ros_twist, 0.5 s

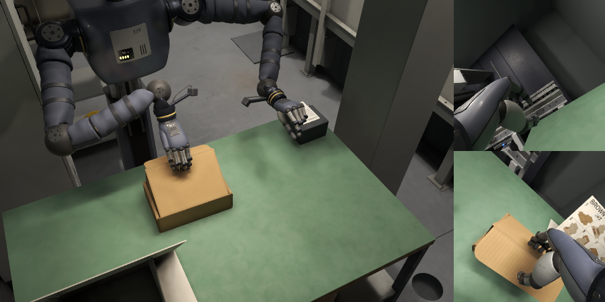R 473 -2 164, -9 0 -100, 100 -2 -9, 61, tips 16 15 124, 21 91 126, 4 91 125, -13 88 122, -28 89 109. L 582 360 182, 81 -4 -59, -59 3 -81, 14, tips 15 -26 125, 15 -67 125, 6 -43 74, -10 -40 66, -22 -39 60. Base. Camera 1371 -330 1150, -61 34 -71, 49 87 0

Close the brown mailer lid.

right_twist: {linear: {x: 0.001, y: 0.000, z: -0.010}, angular: {x: 0.00, y: -0.19, z: 0.00}}
right_gripper: {position: 0.061}
right_thumb: {thumb_x: -0.002, thumb_y: -0.018, thumb_z: 0.000}
right_index: {index_x: 0.002, index_y: -0.013, index_z: -0.003}
right_middle: {middle_x: 0.000, middle_y: -0.006, middle_z: 0.000}
right_ring: {ring_x: 0.000, ring_y: 0.000, ring_z: -0.001}
right_little: {little_x: 0.000, little_y: 0.000, little_z: 0.000}
left_twist: {linear: {x: 0.000, y: 0.000, z: 0.000}, angular: {x: 0.00, y: 0.00, z: 0.00}}
left_gripper: {position: 0.014}
left_thumb: {thumb_x: 0.000, thumb_y: 0.000, thumb_z: 0.000}
left_index: {index_x: 0.000, index_y: 0.000, index_z: 0.000}
left_middle: {middle_x: 0.000, middle_y: 0.000, middle_z: 0.000}
left_ring: {ring_x: 0.000, ring_y: 0.000, ring_z: 0.000}
left_little: {little_x: 0.000, little_y: 0.000, little_z: 0.000}
cmd_vel: {linear: {x: 0.000, y: 0.000}, angular: {z: 0.000}}
